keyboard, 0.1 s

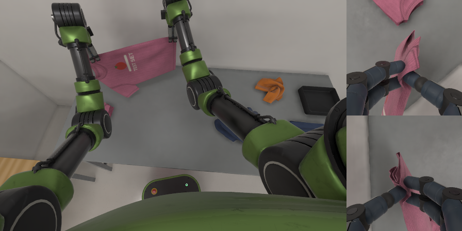R -5 538 678, 0 100 0, 11 0 -99, 0, tips 0 -6 141, 12 8 144, -12 7 144. L -353 538 551, 0 100 0, -51 0 86, 0, tips 0 6 142, 12 -7 144, -12 -7 144. Base. Camera 902, 0 90 44, 100 0 0

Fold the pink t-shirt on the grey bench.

-
